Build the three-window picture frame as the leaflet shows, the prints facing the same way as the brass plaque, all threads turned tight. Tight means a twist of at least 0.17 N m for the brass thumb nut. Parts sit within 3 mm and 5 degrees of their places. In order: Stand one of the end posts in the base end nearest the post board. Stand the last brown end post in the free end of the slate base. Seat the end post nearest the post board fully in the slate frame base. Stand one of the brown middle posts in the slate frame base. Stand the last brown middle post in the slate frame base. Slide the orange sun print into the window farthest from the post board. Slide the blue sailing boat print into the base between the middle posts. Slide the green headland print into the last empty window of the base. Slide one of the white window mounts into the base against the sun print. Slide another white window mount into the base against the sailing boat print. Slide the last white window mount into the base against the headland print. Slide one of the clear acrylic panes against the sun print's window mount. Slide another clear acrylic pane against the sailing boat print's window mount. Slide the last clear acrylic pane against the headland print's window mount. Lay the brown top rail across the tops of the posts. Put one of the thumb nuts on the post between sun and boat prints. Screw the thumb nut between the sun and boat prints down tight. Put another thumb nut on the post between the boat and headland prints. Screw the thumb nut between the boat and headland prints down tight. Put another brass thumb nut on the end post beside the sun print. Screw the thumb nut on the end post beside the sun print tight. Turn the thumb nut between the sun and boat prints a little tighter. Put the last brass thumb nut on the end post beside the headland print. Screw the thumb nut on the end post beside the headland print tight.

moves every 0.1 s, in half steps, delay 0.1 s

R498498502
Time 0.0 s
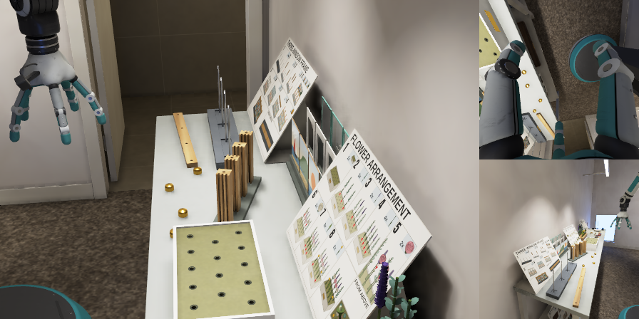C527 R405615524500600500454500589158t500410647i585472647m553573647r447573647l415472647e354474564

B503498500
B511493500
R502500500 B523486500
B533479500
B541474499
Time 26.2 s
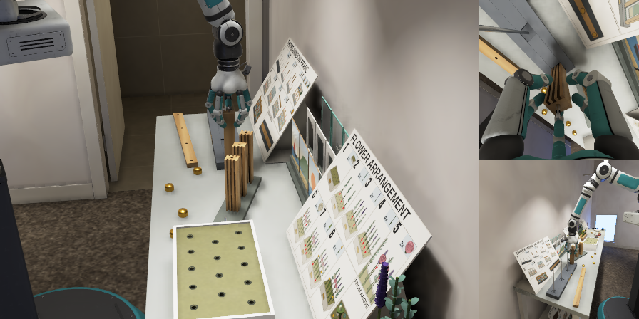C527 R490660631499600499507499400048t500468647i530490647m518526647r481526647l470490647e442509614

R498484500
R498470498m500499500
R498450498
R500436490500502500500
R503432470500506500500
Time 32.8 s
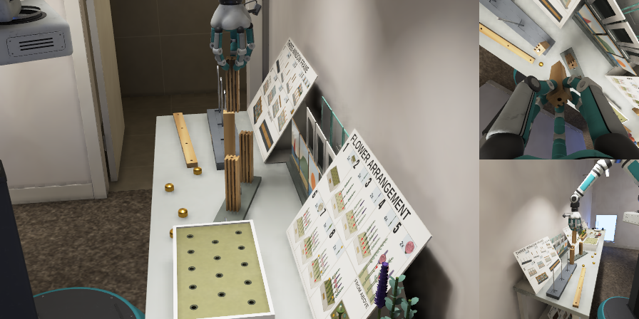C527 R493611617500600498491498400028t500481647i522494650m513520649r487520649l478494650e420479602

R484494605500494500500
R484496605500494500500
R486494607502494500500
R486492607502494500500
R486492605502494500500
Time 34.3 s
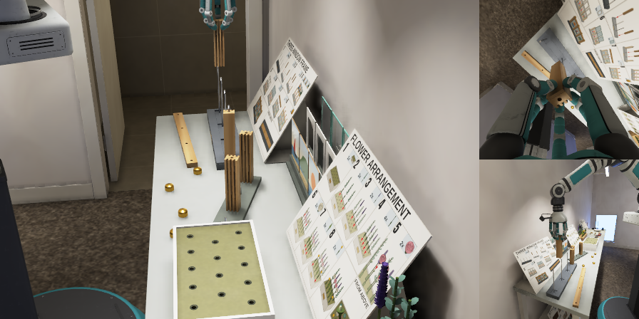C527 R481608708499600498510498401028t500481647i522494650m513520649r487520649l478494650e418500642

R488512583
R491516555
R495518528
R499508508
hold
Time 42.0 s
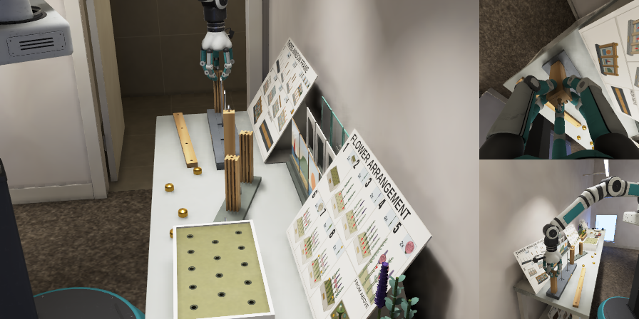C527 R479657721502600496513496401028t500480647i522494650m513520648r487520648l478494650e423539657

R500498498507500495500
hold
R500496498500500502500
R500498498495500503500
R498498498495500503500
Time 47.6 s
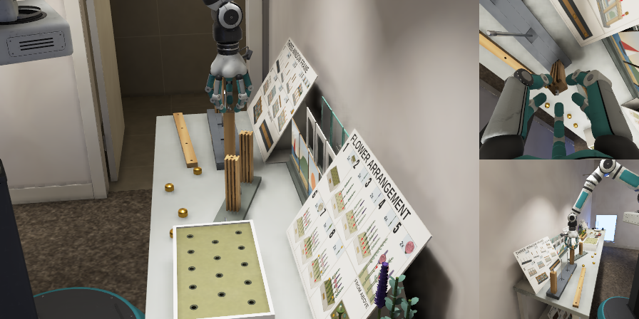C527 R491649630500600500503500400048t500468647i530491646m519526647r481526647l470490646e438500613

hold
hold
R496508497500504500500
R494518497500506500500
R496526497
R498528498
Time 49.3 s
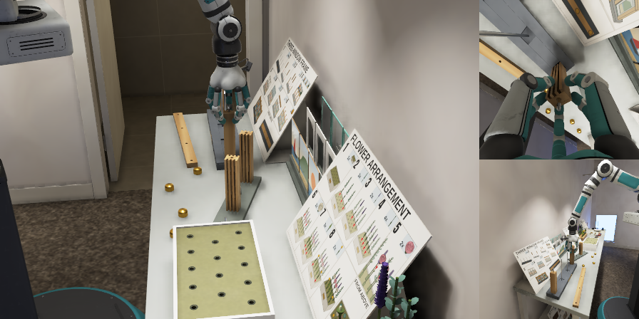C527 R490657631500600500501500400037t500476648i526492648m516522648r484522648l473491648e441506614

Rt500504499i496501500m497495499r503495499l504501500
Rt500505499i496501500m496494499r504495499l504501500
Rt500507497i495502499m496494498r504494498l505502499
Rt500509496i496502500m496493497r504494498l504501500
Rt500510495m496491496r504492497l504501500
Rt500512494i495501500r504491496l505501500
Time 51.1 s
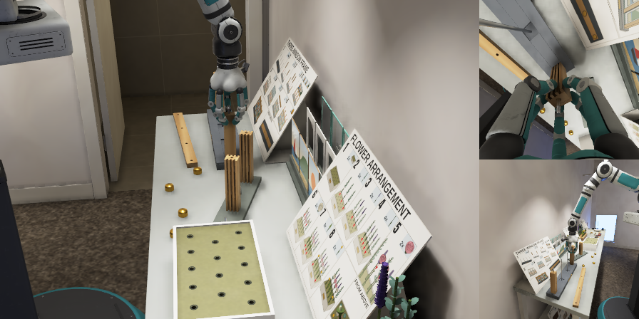C527 R490658630500600500512500401028t500481647i522494650m513520649r487519649l477494650e442507614

R498502498502502500500t500499500i500500501m500499500r500499500l501500500
Ri501500500m500501500r500501500l499500500
Rm501501500r499501500
Rt500500499i501500499l499499499
R498498500m502501500r499501500l499499500
Rt500495499i505498499m503504499r496504499l495498499
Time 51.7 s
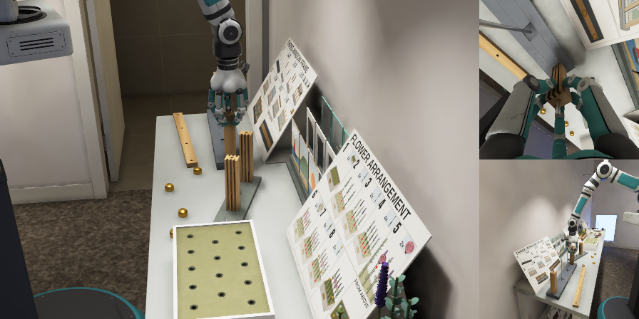C527 R490659630500600500511500401032t500478647i524494650m514521649r486521649l476493650e442508614

Rt500491499i506497498m504504498l494498498
Rt500490500i507497498m505505499r495505499l493497498
Rt500494500i505498498m503503499r497503499l496498498
Ri502499499r499501499
R500494498m500500499l500500499
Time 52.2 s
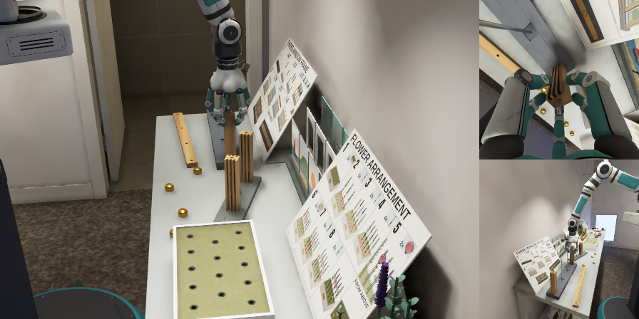C527 R490659631500600500511500401048t500468646i530491647m519526647r481526647l469490647e442508614

R500482498
R498466498
R496444497500502500500
R498430487500504500500
R501430460500508500500
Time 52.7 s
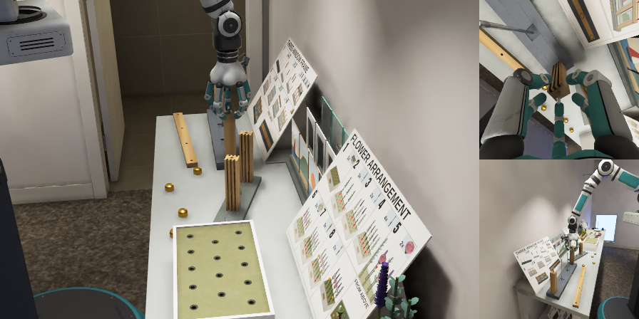C527 R490650630500600501510500401047t500468646i530490647m519526646r482526647l470490647e437500612

R502446429500512502500
R504472405500516500500
R504494393500518500500
R503506391500518500500
R503512391498516502500
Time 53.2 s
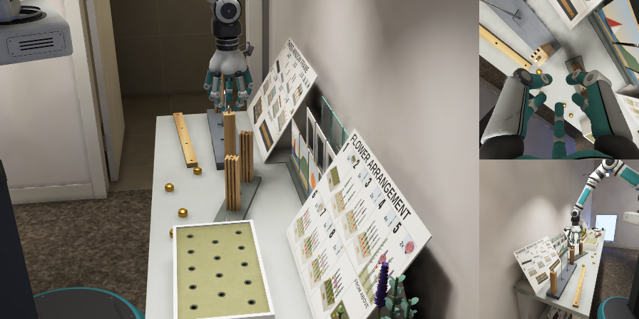C527 R491641609500600501497501400047t500468646i530490647m519526646r482526647l470490647e436494598

R503516391498516500500
R504518393500516500500
R502518393500516500500
R502520397498516500500
R500522405498514500500
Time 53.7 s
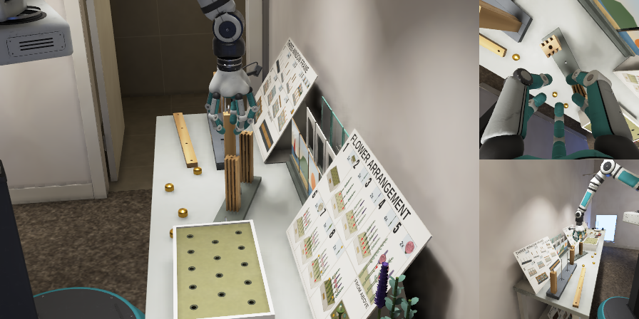C527 R493646580500600501482501402047t500468646i530490647m519526646r482526647l470490647e439498582

R502524419500510500500
R501522445
R499516471
R497508491498500500500
hold
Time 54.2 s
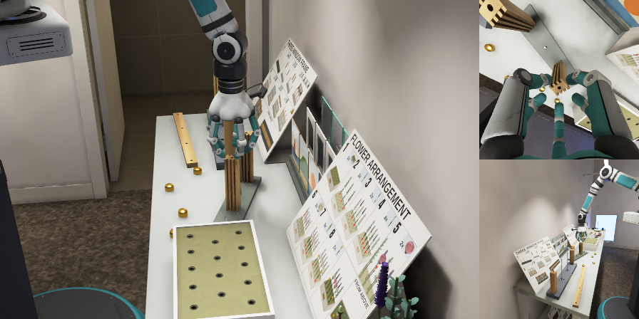C527 R494652564499600501476501403047t500468646i530490647m519526646r482526647l470490647e441502574

hold
hold
hold
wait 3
R496506501
R496516501498498498500
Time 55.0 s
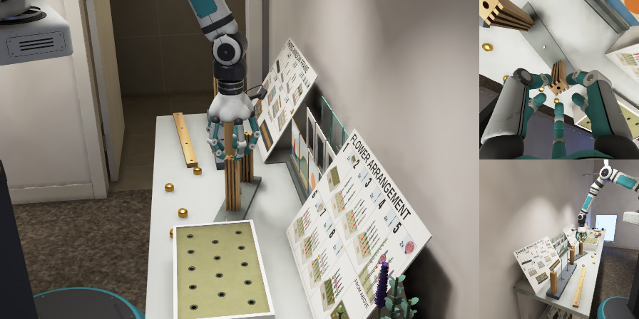C527 R493652565499600500476500403047t500468646i530490647m519526646r482526647l470490647e441503574

R496526501
R498528502
R498526500
R498520500
R496510499
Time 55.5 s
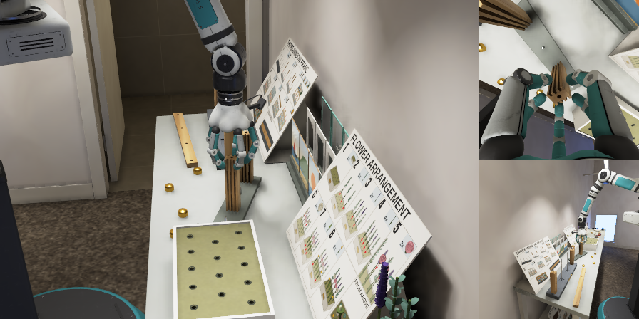C527 R493660565500600500477500403047t500468646i530490647m519526646r482526647l470490647e444508574

hold
R498498500
hold
Rt500506502i496501501m498496501r502496501l504501501
hold
Rt500506502i496501501m497496501r503496501l504501501
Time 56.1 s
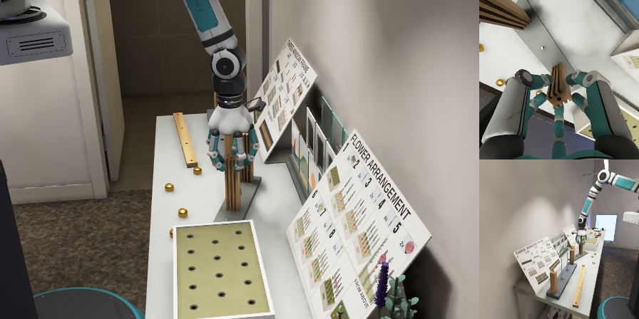C527 R493660565500600500477500403041t500472648i528491648m517524647r483523648l472491648e445508574

Rt500510499i496501501m497497501r503497501l504501501
Rt500508498i496501500m497497500r503496500l504501500
Ri495501500m497496500r504495499l504501500
Rt500504498i494502499m497495499r504494498l505502499
Rt500506497i494502499m498495500r504494498l505502500
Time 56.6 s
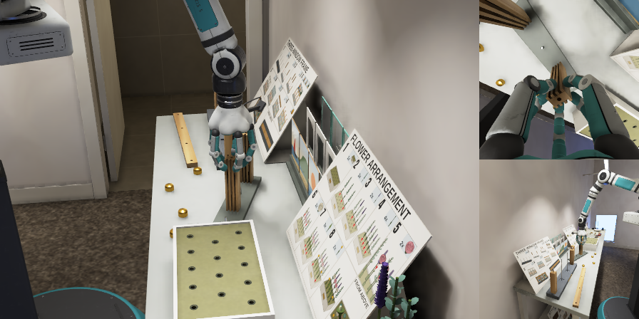C527 R493660565500600500477500403030t500479647i523492649m514520648r486520648l477493648e445508574

Rt500508496i494502499m498495499l505502500
Rt500510495i493503498m497493498
Rt500511495m496491497l507502498
Rt500512495i494502498m496491496
hold
R498496502
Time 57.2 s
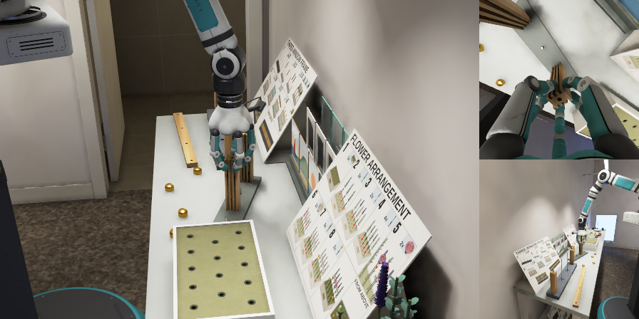C527 R493660565500600500477500403029t500481647i522493649m514520649r487521649l478494649e444508574

R498486502
R498472500
R498452500
R498432502500498500500
R499414508500494500500
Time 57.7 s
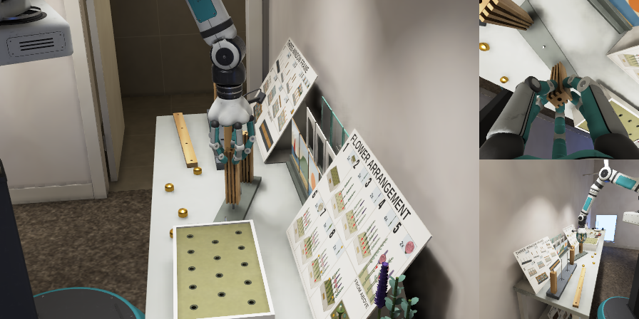C527 R493648565500600500478500402029t500482647i522494649m514520649r487521649l478494649e440501575

R497402516500492500500
R495398530500492502500
R495400542500492502500
R494410560500490500500
R493422574500488500500
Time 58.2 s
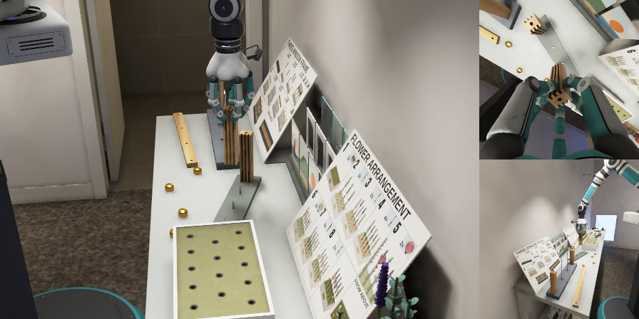C527 R492625574501600499486499401029t500482647i522494649m514520649r487521649l478494649e427484582

R493438588500488502500
R492452596500490502500
R493466602500490500500
R490476604502492500500
R490482606502492500500
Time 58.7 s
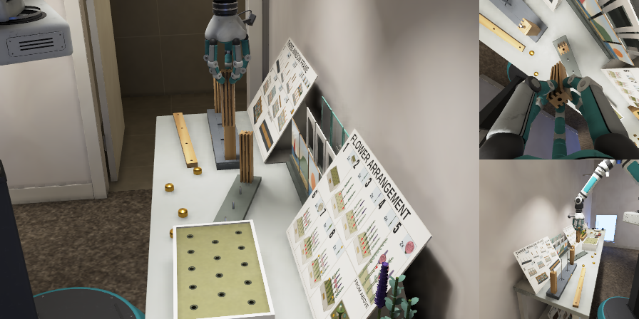C527 R490614600500600499495499400029t500482647i522494649m514520649r487521649l478494649e419478594

R492486606500492500500
R492486608500492500500
R492486608502492500500
R490486606502492500500
R490488604500490502500
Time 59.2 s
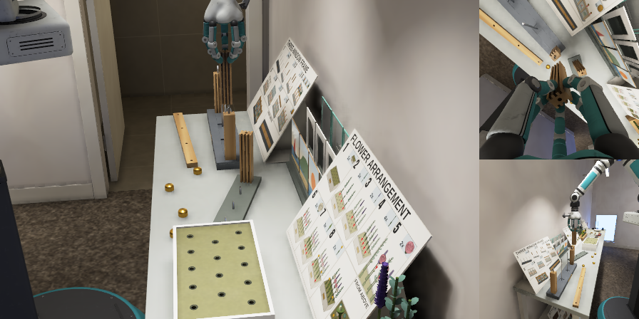C527 R488610629500600498503498400029t500482647i522494649m514520649r487521649l478494649e417478606

R492490606500490500500
R492494606502490500500
R493500598502490500500
R493506586
R496512558
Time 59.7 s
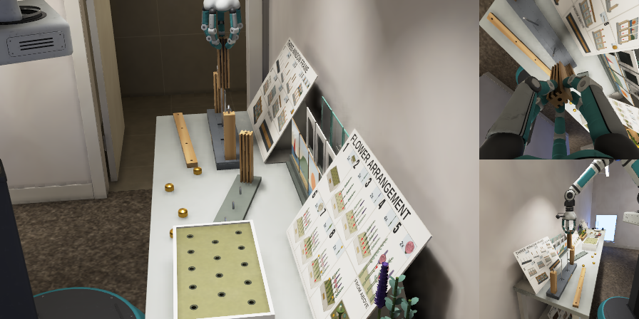C527 R486610657500600498511498401029t500482647i522494649m514520649r487521649l478494649e418483618

R497514530502498500500
R497510508
hold
hold
hold
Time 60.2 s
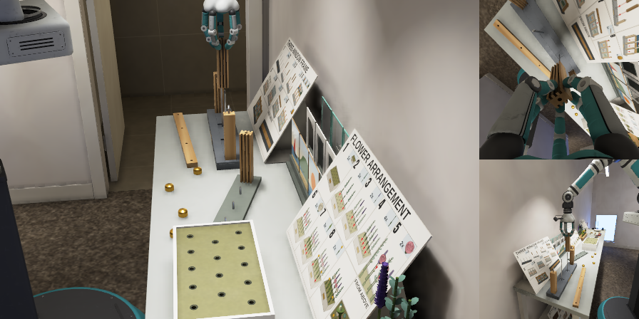C527 R486612661499600498512498401029t500482647i522494649m514520649r487521649l478494649e419485621

hold
hold
R501498494
hold
R501498494
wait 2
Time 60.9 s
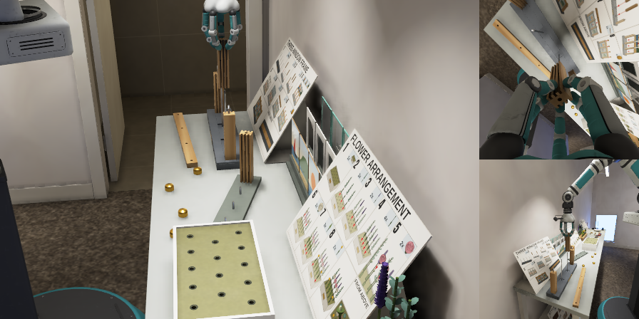C527 R486613661499600498512498401029t500482647i522494649m514520649r487521649l478494649e419485620

hold
R498500498
R498504498498500498500
R498506500
R498506500498500498500
R500508498
R499508496
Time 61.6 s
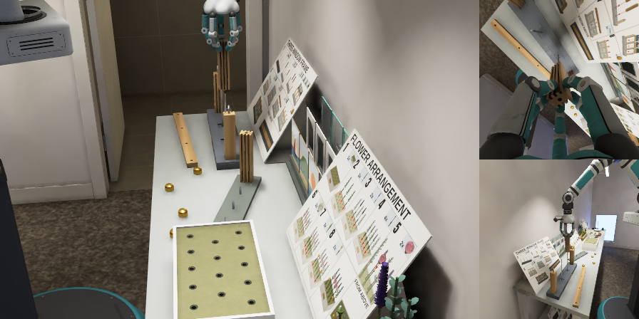C527 R486614661501600497512497401029t500482647i522494649m514520649r487521649l478494649e420486621

R499508496
R498508498
R500508498
R500506498
R499504496
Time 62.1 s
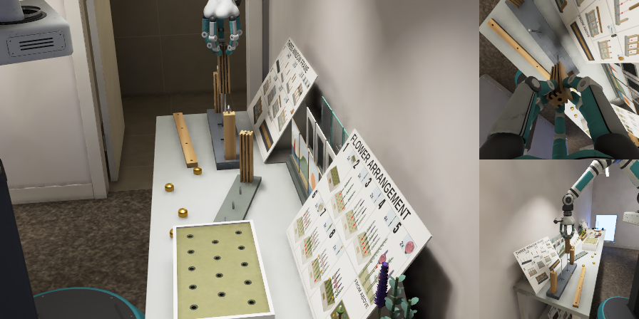C527 R486617661501600497512497401029t500482647i522494649m514520649r487521649l478494649e421487622

hold
hold
hold
R498512498
R500528498
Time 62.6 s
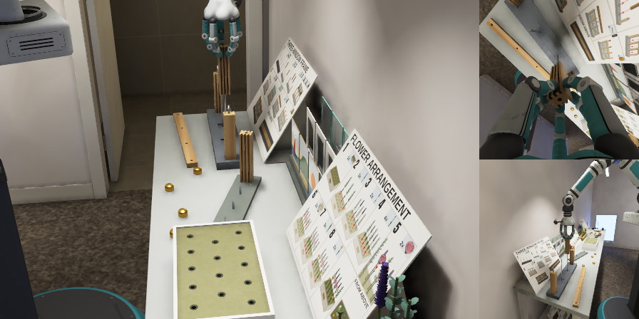C527 R486619661501600497512497401029t500482647i522494649m514520649r487521649l478494649e421487622

R500548498
R500560498
R499568496
R499570496
R499570496
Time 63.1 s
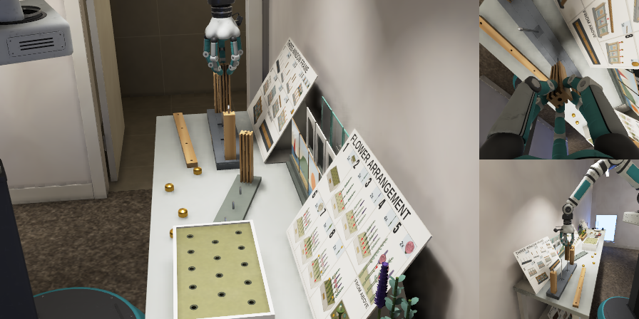C527 R486635661501600497512497401029t500482647i522494649m514520649r487521649l478494649e428497626

R498570498
R498570498
R499568496
R499552496
R499534496
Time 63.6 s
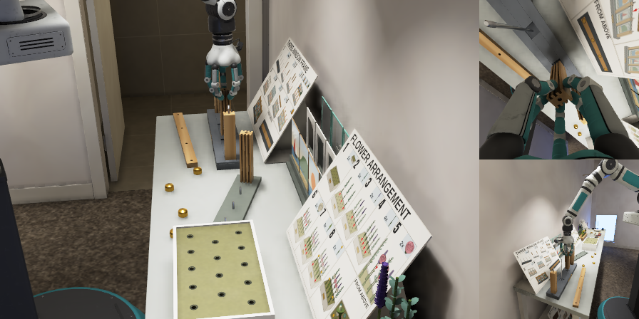C527 R486654661501600497512497401029t500482647i522494649m514520649r487521649l478494649e434508630

R498516498t500500499m495491496
Rm496491496
Rt500502498m497490496
Rt500505497m497490496
Rt500508496m497490496
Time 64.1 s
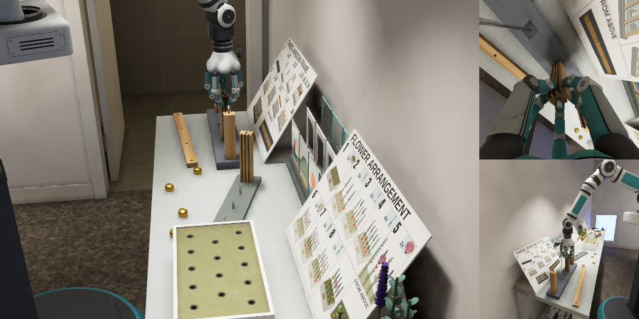C527 R486656661501600497512497401028t500479647i522493650m513518648r488520649l478493650e435510631

Rt500510495r501496498l507502497
hold
R500496500
Rt500503500m497495497
Rt500504500m495493496
Rt500506500
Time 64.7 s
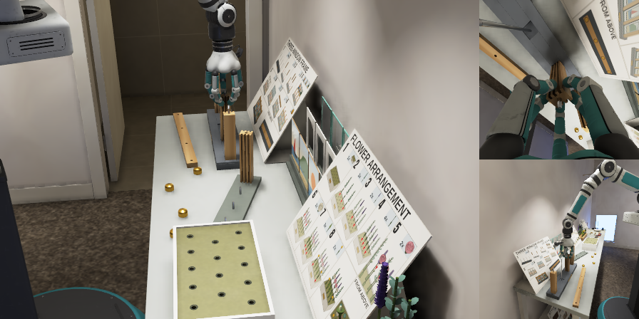C527 R486656661501600497512497401029t500480648i522493650m513519649r488520648l478494649e435510631

Rt500507498
R498500498500502500500t500509496i494501498m497492496
R498502498500504500500t500509494
R499504496
R499504496
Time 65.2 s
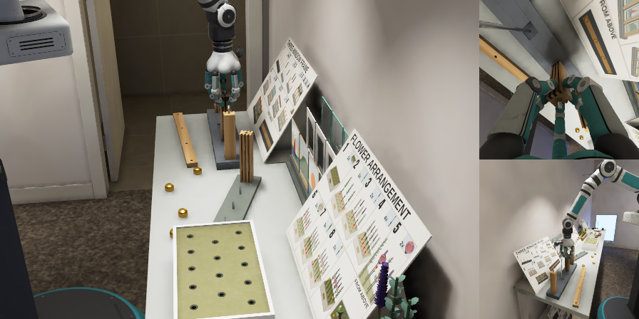C527 R486656661501600497510497401028t500481647i522494650m512520648r487521649l478494649e435511631

R499504496
R498504498
R498506498
hold
hold
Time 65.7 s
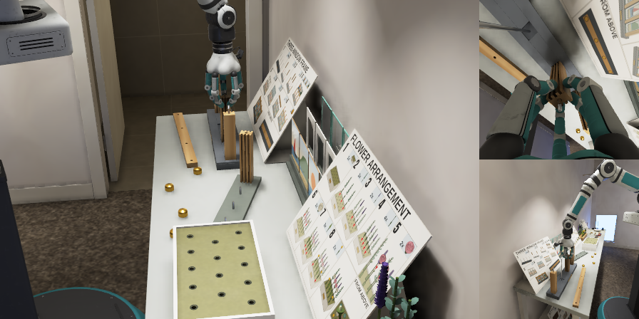C527 R486657661501600497510497401028t500481647i522494650m512520648r488521648l478495649e435511631

R498498498
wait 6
R499498496
hold
R500498498503500496500
R500498498505500495500
